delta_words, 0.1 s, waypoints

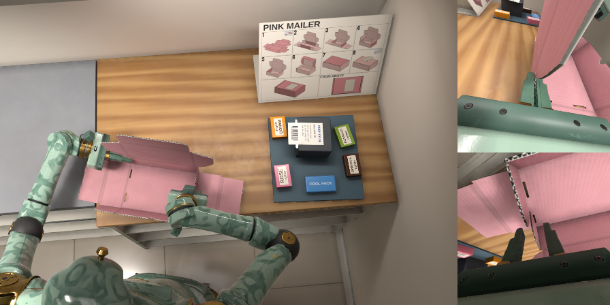R -105 1373 316, 7 89 46, -99 0 15, 34. L -317 1395 437, 94 30 -14, -15 0 -99, 2. Base. Camera 2306, 1 95 31, 100 -1 0

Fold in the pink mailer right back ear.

R left 1 down 19 near 1 tipaway 5 tipright 1 close 1 L away 1 tipaway 0 close 2 B500500500
